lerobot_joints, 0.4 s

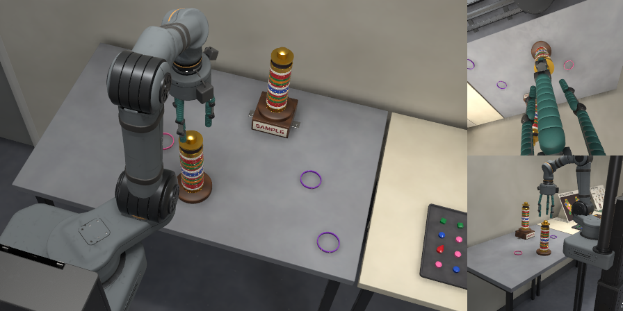R joints 35 -35 -1 118 -20 73 134, 446 -87 274, 0 0 -100, -44 90 0, 70. Torso joints 782. Base. Camera -396 -417 1388, 57 15 -81, 29 -96 3
{"j1.pos": 34.8, "j2.pos": -35.5, "j3.pos": -0.6, "j4.pos": 118.2, "j5.pos": -20.5, "j6.pos": 73.1, "j7.pos": 134.3, "grip.pos": 54, "t1.pos": 782.0, "forward.pos": 0.0, "left.pos": 0.0, "turn_left.pos": 0.0}

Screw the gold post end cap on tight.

{"j1.pos": 33.9, "j2.pos": -33.9, "j3.pos": -2.8, "j4.pos": 105.2, "j5.pos": -27.7, "j6.pos": 93.1, "j7.pos": 126.0, "grip.pos": 54, "t1.pos": 781.9, "forward.pos": 0.0, "left.pos": -0.1, "turn_left.pos": 0.0}
